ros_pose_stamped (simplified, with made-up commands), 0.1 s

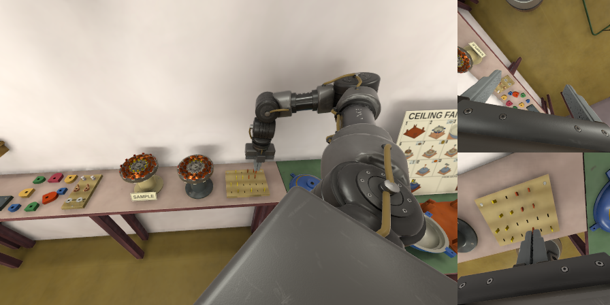R 372 -509 129, 1 0 -100, -72 -69 -1, 2. L 582 246 499, 0 0 -100, 0 100 0, 110. Base. Head -46 43. Camera 107 -60 692, 51 -53 -68, -72 -69 0
right_pose: {position: {x: 0.3718, y: -0.5093, z: 0.1285}, orientation: {x: -0.920, y: 0.392, z: -0.004, w: 0.002}}
right_gripper: {position: 0.0015}
left_pose: {position: {x: 0.5820, y: 0.2455, z: 0.4986}, orientation: {x: 0.000, y: 1.000, z: 0.000, w: 0.000}}
left_gripper: {position: 0.1100}
base: {forward: 0.0000, left: 0.0000, turn_left: 0.000}
head: {pan: -0.804, tilt: 0.752}

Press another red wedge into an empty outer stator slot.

right_pose: {position: {x: 0.4095, y: -0.4776, z: 0.1653}, orientation: {x: -0.906, y: 0.424, z: 0.002, w: 0.000}}
right_gripper: {position: 0.0000}
left_pose: {position: {x: 0.5830, y: 0.2459, z: 0.4980}, orientation: {x: 0.000, y: 1.000, z: 0.000, w: 0.000}}
base: {forward: 0.0001, left: 0.0000, turn_left: 0.000}
